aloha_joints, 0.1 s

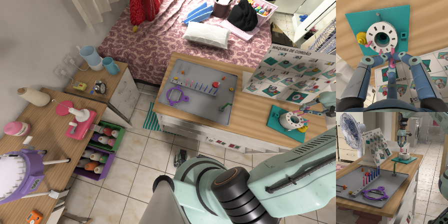R joints 44 47 66 7 62 -84, 449 -432 143, 1 1 -100, 79 61 2, 4, tips 0 -10 146, 9 5 146, -8 5 146. Torso joints 280. Base. Camera 27 225 704, 35 10 -93, 26 -96 0
[0.761, 0.813, 1.156, 0.123, 1.083, -1.473, 0.03, 0.000, -0.010, 0.146, 0.009, 0.005, 0.146, -0.008, 0.005, 0.146, 0.280, 0.000, 0.000, 0.000]

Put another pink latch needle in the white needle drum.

[0.757, 0.821, 1.174, 0.122, 1.051, -1.472, 0.00, 0.000, -0.008, 0.144, 0.003, 0.004, 0.143, -0.001, 0.004, 0.143, 0.280, 0.000, 0.000, 0.000]
